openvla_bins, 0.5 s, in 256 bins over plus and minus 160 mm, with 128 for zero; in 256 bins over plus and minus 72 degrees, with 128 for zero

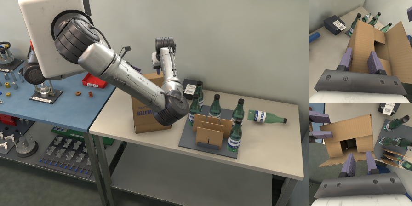R 36 -156 1371, -3 47 88, 99 -13 11, 30. L -84 -151 1497, 90 31 30, 14 45 -88, 44. Base. Camera 2039, -3 -75 -66

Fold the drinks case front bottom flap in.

141 137 140 138 127 130 0 128 128 128 128 128 128 118 128 128 128
